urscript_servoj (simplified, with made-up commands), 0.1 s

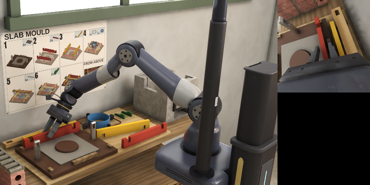R joints -21 67 55 -131 -52 -97, 613 358 68, 0 64 -77, 100 -2 -1, 31. Torso joints 460. Base. Camera -774 1233 879, 65 -67 -35, -71 -71 4
servoj([-0.3697, 1.1694, 0.9657, -2.2871, -0.9143, -1.6898])
rq_move(182)
set_torso([0.460])
set_base([0.000, 0.000, 0.0000])

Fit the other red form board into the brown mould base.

servoj([-0.3659, 1.1560, 0.9717, -2.2917, -0.9215, -1.6856])
set_base([0.000, 0.000, 0.0001])
